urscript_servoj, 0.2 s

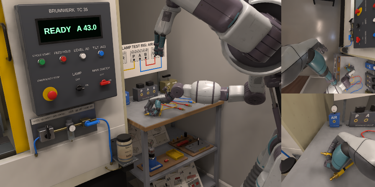R joints 10 37 -3 101 35 -43 55, 658 -386 -1, 32 52 -79, 85 -53 -1, 0, tips 26 42 132, 27 70 135, 9 55 91. L joints 142 34 -96 136 -73 74 14, 427 -56 517, 24 -70 -68, -12 -71 69, 119, tips 21 14 152, 30 -130 154, 6 -130 154. Torso joints 538. Base. Camera 25 1103 645, 40 -87 -29, -91 -40 -5
servoj([0.1713, 0.6461, -0.0462, 1.7567, 0.6129, -0.7444, 0.9544]) # right
rq_move(254) # right
set_thumb([0.026, 0.042, 0.132]) # right
set_index([0.027, 0.070, 0.135]) # right
set_middle([0.009, 0.055, 0.091]) # right
servoj([2.4727, 0.5990, -1.6822, 2.3671, -1.2788, 1.2947, 0.2452]) # left
rq_move(0) # left
set_thumb([0.021, 0.014, 0.152]) # left
set_index([0.030, -0.130, 0.154]) # left
set_middle([0.006, -0.130, 0.154]) # left
set_torso([0.538])
set_base([0.000, 0.000, 0.0000])

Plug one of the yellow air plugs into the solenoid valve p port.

servoj([0.1722, 0.6452, -0.0477, 1.7513, 0.6134, -0.7398, 0.9514]) # right
rq_move(255) # right
set_thumb([0.027, 0.061, 0.122]) # right
set_index([0.031, 0.051, 0.124]) # right
set_middle([0.009, 0.055, 0.087]) # right
servoj([2.4730, 0.5975, -1.6820, 2.3650, -1.2785, 1.2954, 0.2443]) # left
set_thumb([0.021, 0.013, 0.152]) # left
set_base([0.000, 0.000, -0.0003])
